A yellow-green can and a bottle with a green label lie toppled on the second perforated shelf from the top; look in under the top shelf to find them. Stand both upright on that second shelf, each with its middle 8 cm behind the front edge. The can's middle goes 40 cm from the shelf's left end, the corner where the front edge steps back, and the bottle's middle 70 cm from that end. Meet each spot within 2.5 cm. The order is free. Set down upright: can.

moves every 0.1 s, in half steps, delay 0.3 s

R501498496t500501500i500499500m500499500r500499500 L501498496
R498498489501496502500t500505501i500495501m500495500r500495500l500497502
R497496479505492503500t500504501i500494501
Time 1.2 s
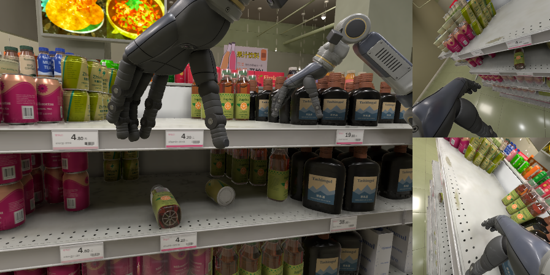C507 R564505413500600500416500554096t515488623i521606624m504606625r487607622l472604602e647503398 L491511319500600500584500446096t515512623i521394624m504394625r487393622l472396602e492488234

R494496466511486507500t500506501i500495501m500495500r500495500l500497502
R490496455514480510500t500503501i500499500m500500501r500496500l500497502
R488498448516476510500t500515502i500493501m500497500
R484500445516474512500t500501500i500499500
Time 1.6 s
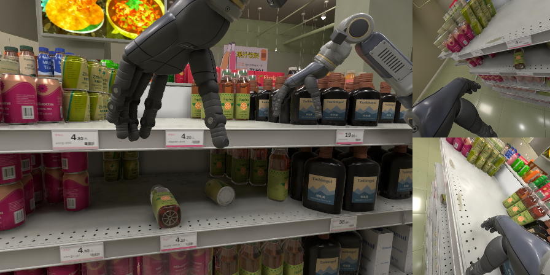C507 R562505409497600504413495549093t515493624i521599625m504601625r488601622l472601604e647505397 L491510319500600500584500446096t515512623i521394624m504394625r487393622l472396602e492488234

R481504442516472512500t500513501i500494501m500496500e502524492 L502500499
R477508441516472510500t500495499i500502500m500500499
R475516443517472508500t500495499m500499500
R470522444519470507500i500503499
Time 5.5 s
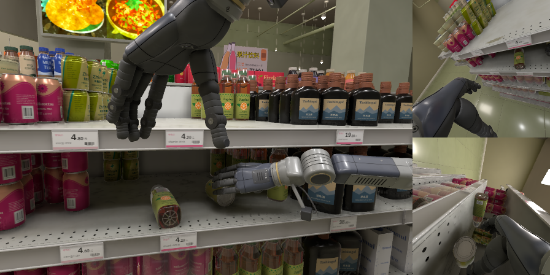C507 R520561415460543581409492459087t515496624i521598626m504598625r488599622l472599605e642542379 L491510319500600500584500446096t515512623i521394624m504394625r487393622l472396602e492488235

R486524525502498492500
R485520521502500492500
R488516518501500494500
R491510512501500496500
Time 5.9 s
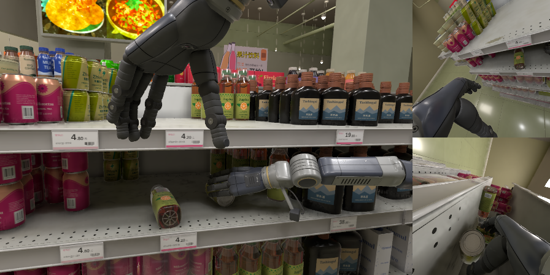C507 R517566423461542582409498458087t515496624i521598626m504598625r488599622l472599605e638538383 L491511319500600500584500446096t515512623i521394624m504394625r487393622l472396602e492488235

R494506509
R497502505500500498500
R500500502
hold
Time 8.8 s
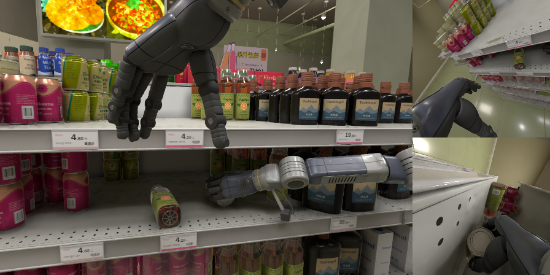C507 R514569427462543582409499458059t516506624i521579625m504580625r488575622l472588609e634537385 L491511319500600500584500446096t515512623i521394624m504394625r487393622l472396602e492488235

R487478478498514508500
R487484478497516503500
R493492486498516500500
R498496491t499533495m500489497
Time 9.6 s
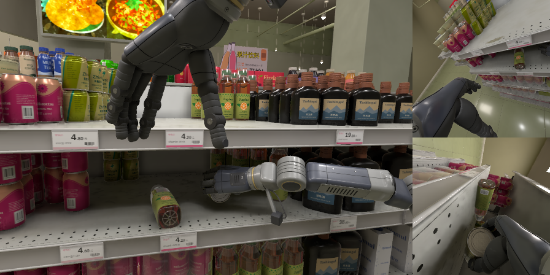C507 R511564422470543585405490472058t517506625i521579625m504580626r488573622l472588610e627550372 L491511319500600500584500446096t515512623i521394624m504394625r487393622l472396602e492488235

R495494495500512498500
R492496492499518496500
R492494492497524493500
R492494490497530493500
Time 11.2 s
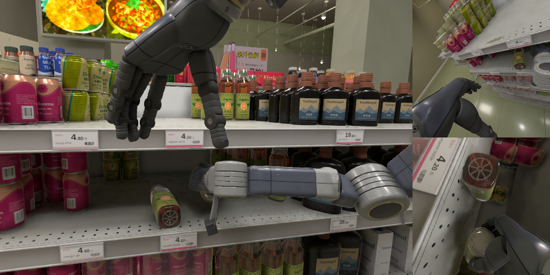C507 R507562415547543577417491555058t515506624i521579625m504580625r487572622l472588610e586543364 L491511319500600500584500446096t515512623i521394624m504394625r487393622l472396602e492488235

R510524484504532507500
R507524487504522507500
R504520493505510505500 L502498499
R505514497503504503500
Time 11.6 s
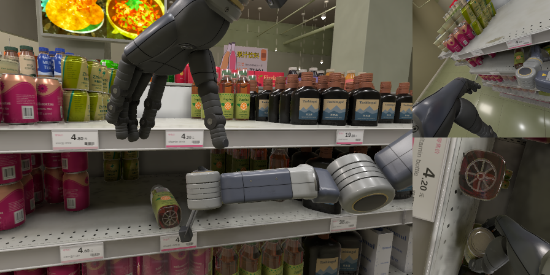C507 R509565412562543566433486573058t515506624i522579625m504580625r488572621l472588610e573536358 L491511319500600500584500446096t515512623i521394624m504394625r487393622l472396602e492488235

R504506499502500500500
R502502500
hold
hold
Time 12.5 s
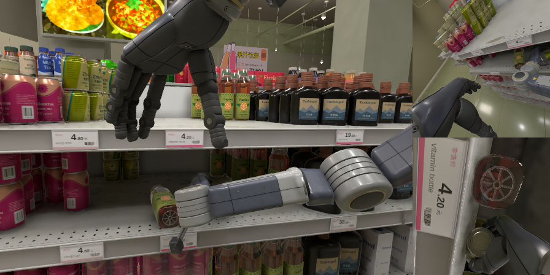C507 R509569411564542564436483575059t515505624i522579626m504580626r488572621l472588610e570535355 L491511319500600500584500446096t515512623i521394624m504394625r487393622l472396602e492488234

Rt499497500i500504500m500504500r500505500l500505498
Rt500490500i500515500m500514500r500520501l500508497
R504500499i499516500m500515500r500520500l499512495
Rr500517500l499510496
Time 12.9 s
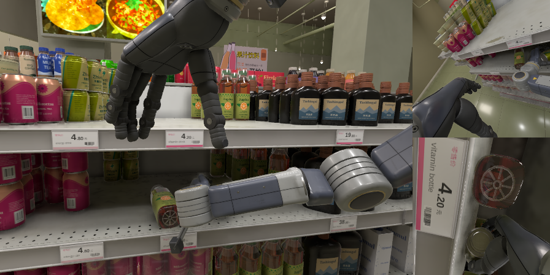C507 R509569411564542564436483575066t515501624i522582626m504583626r488576621l473589609e570535355 L491510319500600500584500446096t515512623i521394624m504394625r487393622l472396602e492488234

Rr500508499l499505498
hold
Rt500501500
hold
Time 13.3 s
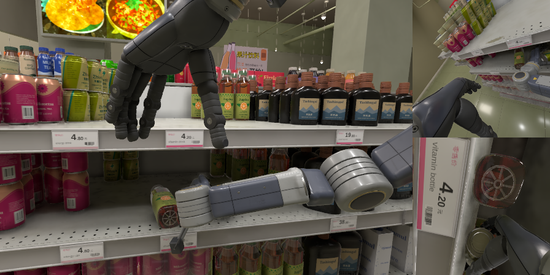C507 R509569411564542564436483575090t515492624i521598626m504597626r488596622l472599605e571535355 L491510319500600500584500446096t515512623i521394624m504394625r487393622l472396602e492488234

Rt500501500
Rt500502500
Rt500502500
hold
hold
R506498501
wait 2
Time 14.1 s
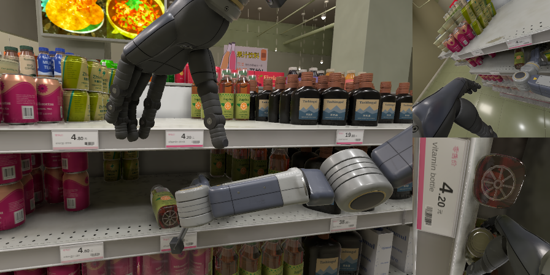C507 R509569411564542564436483575088t515495624i521598626m504598626r488599621l472599605e571535355 L491510319500600500584500446096t515512623i521394624m504394625r487393622l472396602e492488234

hold
R503494497
R503490497
R505484497
R506476493
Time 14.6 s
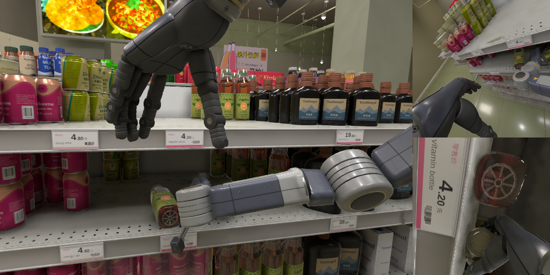C507 R509569411564542564436483575088t515495624i521598626m504598626r488599621l472599605e571535355 L491510319500600500584500446096t515512623i521394624m504394625r487393622l472396602e492488234

R509466490502500500500
R511456486505500503500
R520460486514494511500e530516521
R528472488520488519500
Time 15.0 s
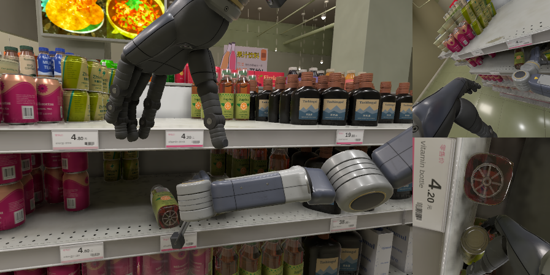C507 R510564410564542565436482575088t515495624i521598626m504598626r488599621l472599605e572536357 L491511319500600500584500446096t515512623i521394624m504394625r487393622l472396602e492488234

R531486491519486523500
R530496495516484526500
R528500496514482528500
R527502498510480529500
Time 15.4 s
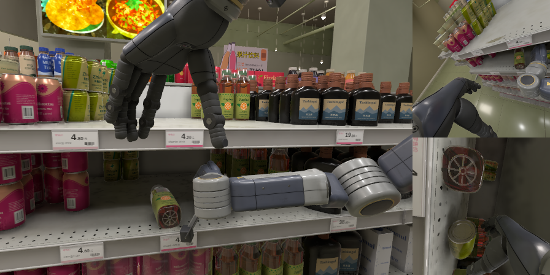C507 R514558407553542574434465567088t515495624i521598626m504598626r488599621l472599605e583542361 L491510319500600500584500446096t515512623i521394624m504394625r487393622l472396602e492488234

R525504500503480530500
R523504499499480529500
R521502499494480527500
R517500498489480528500
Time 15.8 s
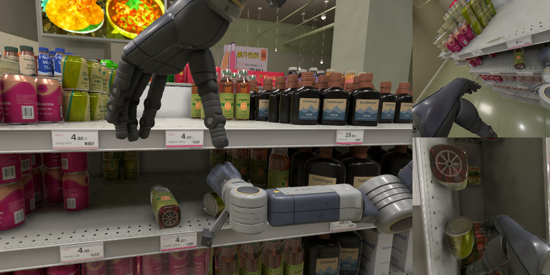C507 R519559407528547584436444553088t515495624i521598626m504598626r488599621l472599605e598551362 L491510319500600500584500446096t515512623i521394624m504394625r487393622l472396602e492488234

R515500499487482528500
R512498501484484525500
R508498502480484524500
R505498503478484524500
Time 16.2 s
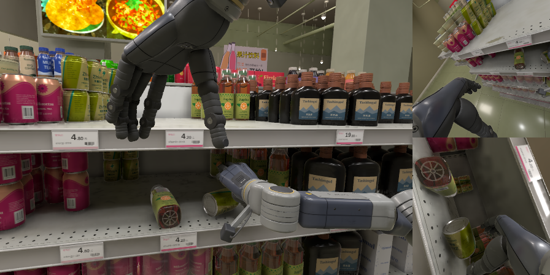C507 R521559407507556582441436549088t515495624i521598626m504598626r488599621l472599605e612557358 L491510319500600500584500446096t515512623i521394624m504394625r487393622l472396602e492488234

R505496505476486521500
R503496505475486519500e520504494
R501496506475488517500
R501498506478490513500
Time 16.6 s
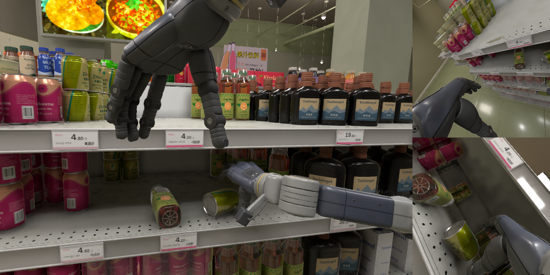C507 R521559408485570569447435554088t515495624i521598626m504598626r488599621l472599605e620560353 L491510319500600500584500446096t515512623i521394624m504394625r487393622l472396602e492488234

R501500506481492510500
R501500506486496507500
R501498502493498504500
hold
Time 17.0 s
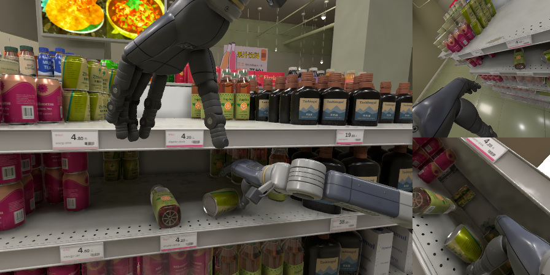C507 R520560409473578556448439560088t515495624i521598626m504598626r488599621l472599605e623560353 L491510319500600500584500446096t515512623i521394624m504394625r487393622l472396602e492488235

hold
hold
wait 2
R500500498
hold
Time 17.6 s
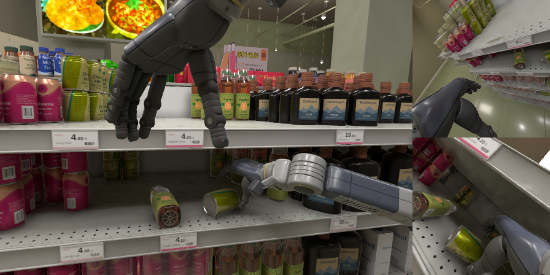C507 R520560409472579554449440561088t515495624i521598626m504598626r488599621l472599605e623560353 L491510319500600500584500446096t515512623i521394624m504394625r487393622l472396602e492488235

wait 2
R503502505491498502500
R502506511483498502500
R498514518480498499500
R493522521478496497500
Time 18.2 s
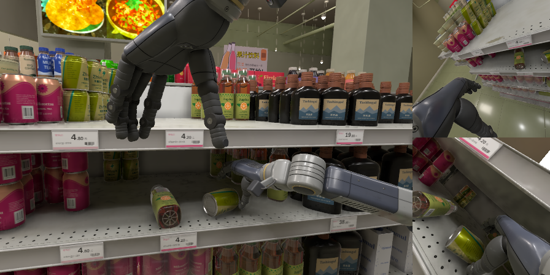C507 R520560409472580553449440562088t515495624i521598626m504598626r488599621l472599605e623560354 L491510319500600500584500446096t515512623i521394624m504394625r487393622l472396602e492488235

R491524522482498496500
R493522519489500495500
R496518516491500496500
R497510512495500497500
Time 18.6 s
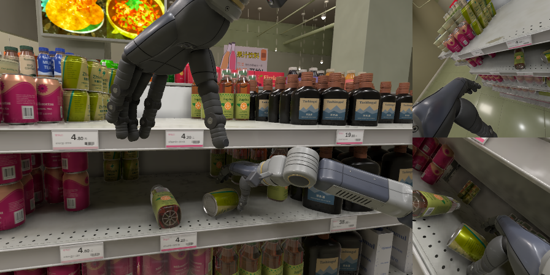C507 R518565413472588539447452570088t515495624i521598626m504598626r488599621l472599605e621557360 L491510319500600500584500446096t515512623i521394624m504394625r487393622l472396602e492488235

R499504504499500498500
hold
hold
Rt500504500i500497500m500497500r500495500l500497502
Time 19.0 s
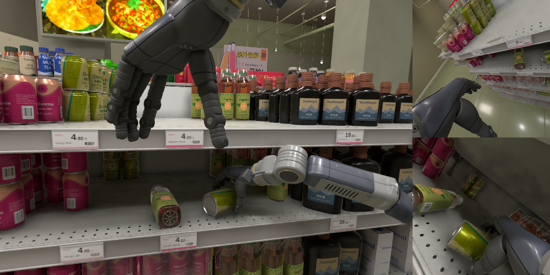C507 R517568416474590535445457572088t515495624i521598626m504598626r488599621l472599605e620556363 L491510319500600500584500446096t515512623i521394624m504394625r487393622l472396602e492488234

Rt500505500i500496500m500496500r500494500l500496502
Rm500496500r500494500
Rt500504500i500497500m500496500r500494500l500498501
Rt500505500i500496500m500496500r500494500l501496501
Rm500495500r500494500l501496502
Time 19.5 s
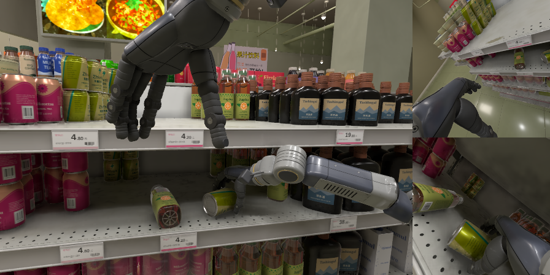C507 R517568416475590535445457572079t515500624i521594626m504594626r488593621l472595607e619556363 L491510319500600500584500446096t515512623i521394624m504394625r487393622l472396602e492488234

Rt500504500i500497500m500495500r500495500l500496501
Rt500499500i500497500m500495500r500495500l500492501
Rt500499500i500496500m500495500r500495500
Rm500495500r500495500l500494500
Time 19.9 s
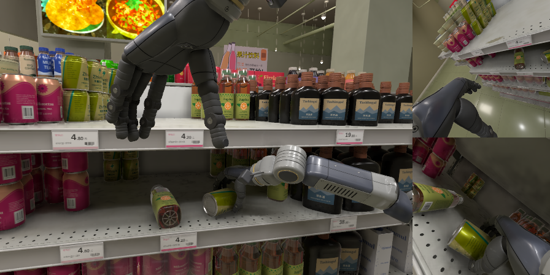C507 R517568416475590535445457572071t515504624i521590626m504589626r488586621l473591609e620556363 L491510319500600500584500446096t515512623i521394624m504394625r487393622l472396602e492488234

Ri500496500m500495500r500495500l500495500
Ri500496500m500495500r500495500l500495500
Ri500496500m500495500r500495500l500495500
Ri500496500m500500499r500495500l500495500
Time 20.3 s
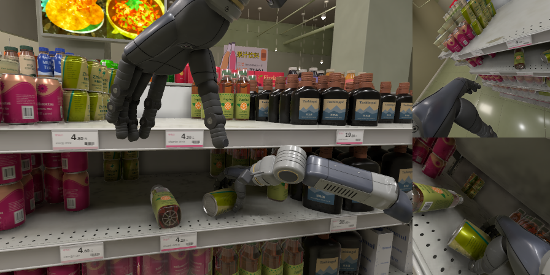C507 R517568416475590535445457572065t515503624i521585626m504582626r488578621l473580609e619556363 L491510319500600500584500446096t515512623i521394624m504394625r487393622l472396602e492488235

Ri500496500r500499500l500495500
Ri500496500r500501500l500495500
Ri500495500l500495500
Rt500507500i500497499m500499500r500499500l500505500
Rt500520500i500492499m500495500r500498500l500506500
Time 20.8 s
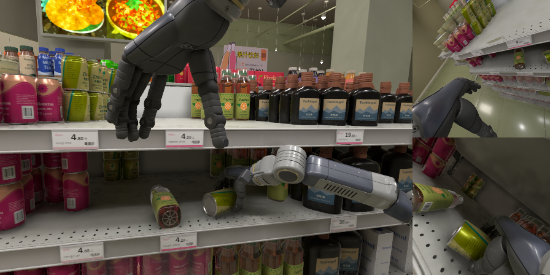C507 R517568416475590535445457572064t515502624i521581626m504581625r488576621l473574609e619556363 L491510319500600500584500446096t515512623i521394624m504394625r487393622l472396602e492488234

Rt501532497i500486498m500492499r500497500
Rt502534496i500483497r500496499
R502494499501500502500t502534495i500481497m500490498r500495499l500499500
R501488496503500503500i499480496l500498500
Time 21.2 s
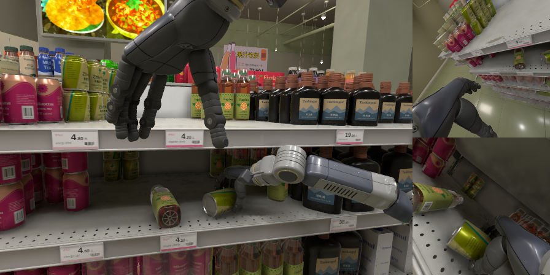C507 R517568416475590535445457572061t515504625i521580625m504580625r488576621l472577609e619556363 L491510319500600500584500446096t515512623i521394624m504394625r487393622l472396602e492488234

R497480495509500506500
R493472494515500508500e500498502
R487468495520498503500
R482470500525498498500
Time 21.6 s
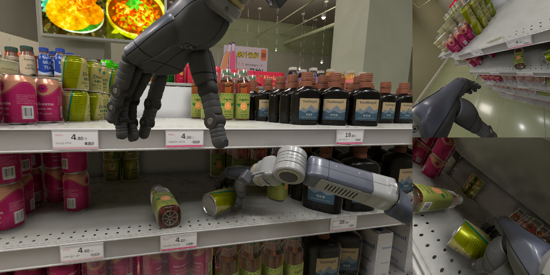C507 R517567416473589537446455571059t515505625i521580625m504580625r487576621l472576609e620556362 L491511319500600500584500446096t515512623i521394624m504394625r487393622l472396602e492488235

R482480500524498495500
R485486503518498494500
R492492500509500496500
hold
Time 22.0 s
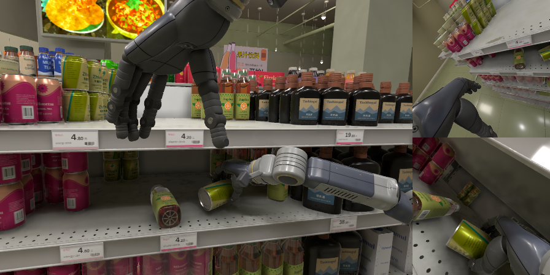C507 R513561416472582550445444562058t515506625i521580625m504579625r487575621l472576609e618555363 L491510319500600500584500446096t515512623i521394624m504394625r487393622l472396602e492488234

hold
R504496499
hold
hold
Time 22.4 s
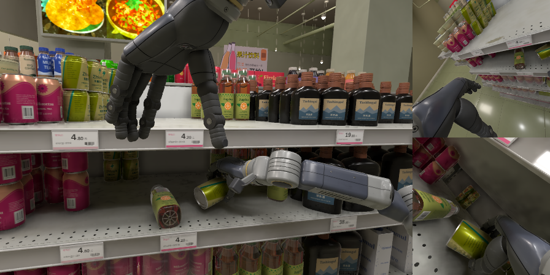C507 R512560417474579555444441558058t515506625i521580625m504579625r487575621l472576609e617555364 L491511319500600500584500446096t515512623i521394624m504394625r487393622l472396602e492488234

R496496501507498496500
R489496504514498491500
R482494506519498488500
R478490507522496485500
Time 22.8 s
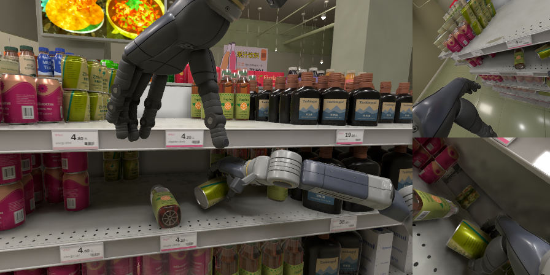C507 R512560417475579556443441558058t515506625i521580625m504579625r487575621l472576609e616554365 L491510319500600500584500446096t515512623i521394624m504394625r487393622l472396602e492488234

R475486510527496482500
R471486510529496482500
R471484510531494483500
R471482510531494483500e471474526
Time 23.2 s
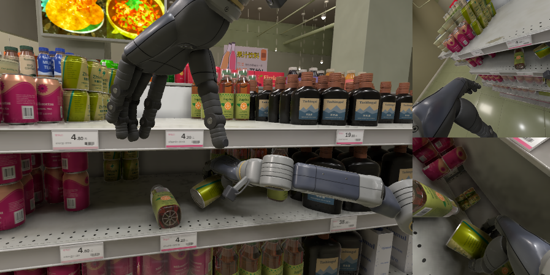C507 R506558420483570569434439545058t516506625i521580625m504579625r487575621l472576609e611551368 L491511319500600500584500446096t515512623i521394624m504394625r487393622l472396602e492488234

R471482510531494483500t500533495i500481497r501496500
R471480510531494483500
R469478509528494484500
R468478507528494484500
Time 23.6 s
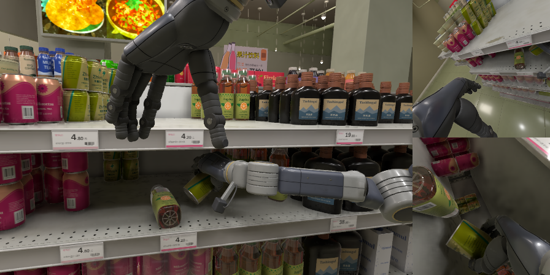C507 R500555423488556582425440530058t516506625i521580625m504579625r487575621l472576609e605546373 L491511319500600500584500446096t515512623i521394624m504394625r487393622l472396602e492488234

R468476505530494485500
R467474502530492485500
R462474497531490483500
R460476495528490484500
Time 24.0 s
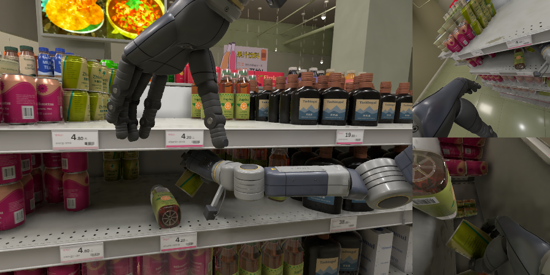C507 R493550426490537592417446513058t515506625i521580625m504579625r488575622l472576609e599541376 L491510319500600500584500446096t515512623i521394624m504394625r487393622l472396602e492488234

R461478491526490486500
R463480489524490487500
R464484485519490488500
R465488483517490488500
